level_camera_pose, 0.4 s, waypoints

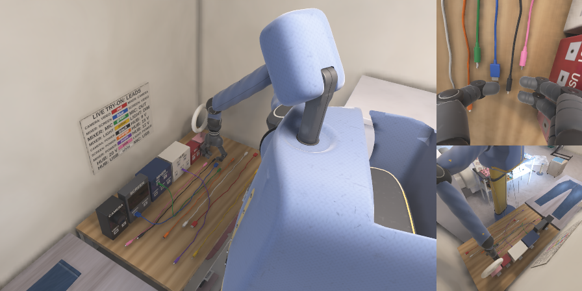R 22 1206 1429, 1 100 1, -88 0 47, 33, tips 0 -28 159, 15 27 160, -15 27 160. Base. Camera 1234, 3 61 79, 100 -4 0
R505802607501600501412500547033t500500500i500500500m500500500 B500500500

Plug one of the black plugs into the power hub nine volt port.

R506807608501600501411500547024t500503499i500495500m500496500
